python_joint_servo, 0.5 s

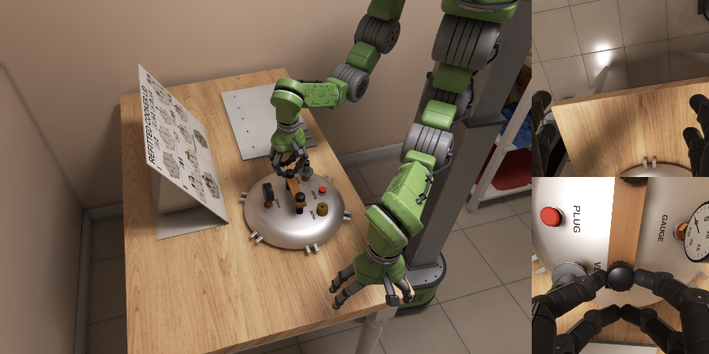R joints -39 16 22 79 110 160 135, 444 97 888, 0 0 -100, 97 23 0, 22, tips 18 -18 147, 18 20 146, -18 7 143, -18 -7 142. L joints 52 -6 76 42 122 146 -115, 356 552 938, 0 -1 -100, 100 -8 0, 126, tips 18 74 147, 18 -74 147, -18 -74 147, -18 74 147. Torso joints 719. Base. Camera 613 937 1730, -8 -69 -72, -99 15 -3
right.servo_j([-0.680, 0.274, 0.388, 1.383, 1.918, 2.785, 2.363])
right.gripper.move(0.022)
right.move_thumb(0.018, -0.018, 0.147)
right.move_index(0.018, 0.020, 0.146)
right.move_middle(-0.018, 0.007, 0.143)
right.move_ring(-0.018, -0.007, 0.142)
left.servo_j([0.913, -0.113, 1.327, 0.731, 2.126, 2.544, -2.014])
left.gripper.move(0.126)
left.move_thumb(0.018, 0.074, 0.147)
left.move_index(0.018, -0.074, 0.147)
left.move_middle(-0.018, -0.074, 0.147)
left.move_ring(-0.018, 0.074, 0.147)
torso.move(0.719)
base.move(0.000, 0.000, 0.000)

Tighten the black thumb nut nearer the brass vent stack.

right.servo_j([-0.686, 0.288, 0.337, 1.434, 1.871, 2.835, 2.624])
right.gripper.move(0.007)
right.move_thumb(0.018, -0.007, 0.143)
right.move_index(0.017, 0.005, 0.141)
right.move_middle(-0.018, 0.005, 0.142)
right.move_ring(-0.018, -0.004, 0.142)
left.servo_j([0.912, -0.111, 1.326, 0.730, 2.125, 2.544, -2.014])
